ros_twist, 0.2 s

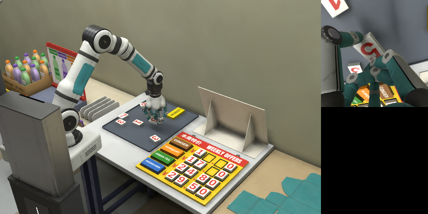R 555 -146 58, 0 -1 -100, 7 -100 1, 41, tips 0 -44 145, -14 4 117, 12 17 146, -12 17 147, 20 7 91. Base. Camera -870 -1069 1173, 72 45 -52, 51 -86 -4

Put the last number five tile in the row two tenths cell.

twist: {linear: {x: -0.104, y: -0.251, z: -0.002}, angular: {x: -0.02, y: 0.02, z: 0.82}}
gripper: {position: 0.027}
thumb: {thumb_x: 0.000, thumb_y: 0.000, thumb_z: 0.000}
index: {index_x: 0.000, index_y: 0.000, index_z: 0.000}
middle: {middle_x: 0.000, middle_y: 0.000, middle_z: 0.000}
ring: {ring_x: 0.000, ring_y: 0.000, ring_z: 0.000}
little: {little_x: 0.000, little_y: 0.000, little_z: 0.000}
cmd_vel: {linear: {x: 0.000, y: 0.000}, angular: {z: 0.00}}
